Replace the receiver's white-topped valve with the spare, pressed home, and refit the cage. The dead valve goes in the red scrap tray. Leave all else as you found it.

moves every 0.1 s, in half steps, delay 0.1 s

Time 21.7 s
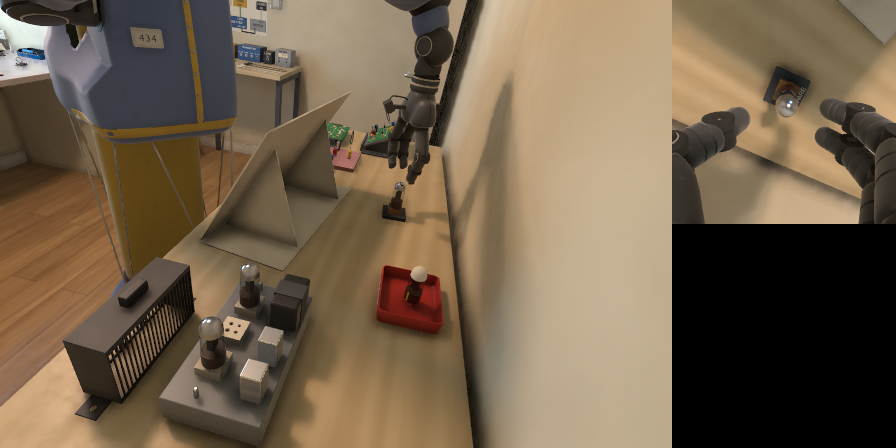C532 R551577450500600500479500598063t500456676i515542678m485542678e456463404

R498500502t500504500i500496500m500496500
R498518504500502500500t500505500i500495500m500495500
R500538504i500495500m500495500
R500548504t500505500i500495500m500495500
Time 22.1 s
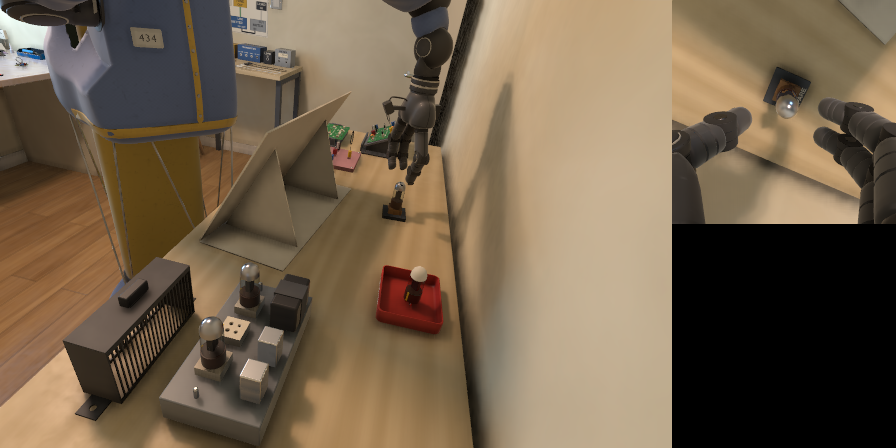C532 R551579450500600500480500598058t500459676i515540678m485540678e456464404

R500546504t500505500i500495500m500495500
R498538502i500494500m500495500
R498526500t500505500i500494500m500495500
R498512500t500505500i500494500m500495500
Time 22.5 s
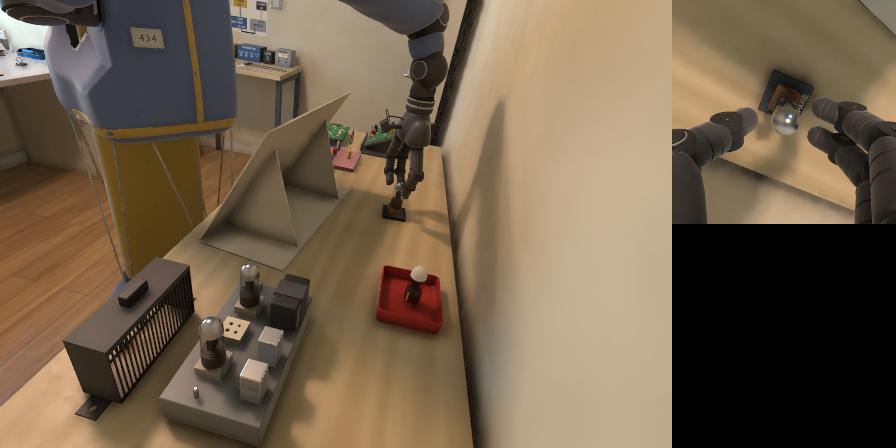C532 R552589450500600500480500598047t500465676i515534678m485534678e458470403

Ri500494500m500495500
Rt500504500i500494500m500495500
Rt500504500i500494500m500495500
Rt500504500i500494500m500495500
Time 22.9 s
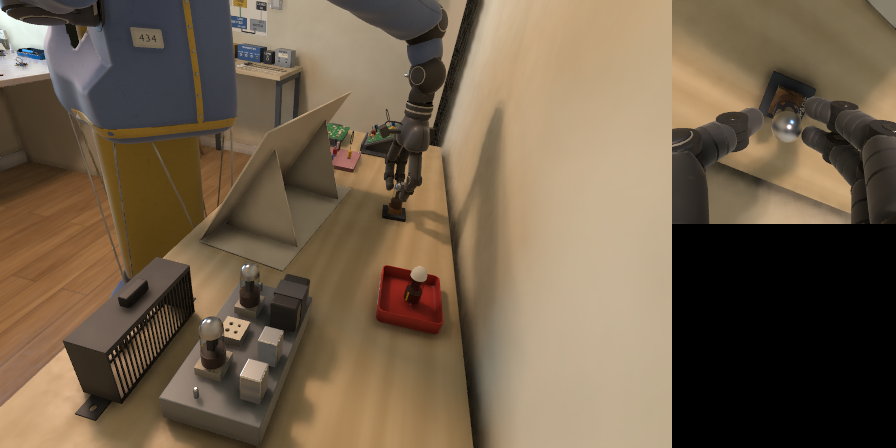C532 R551591450500600500480500598035t500470676i515527678m485528678e458472403

Rt500504500i500494500m500495500
Rt500504500i500494500m500495500
Rt500504500i500494500m500495500
Rt500504500i500494500m500495500
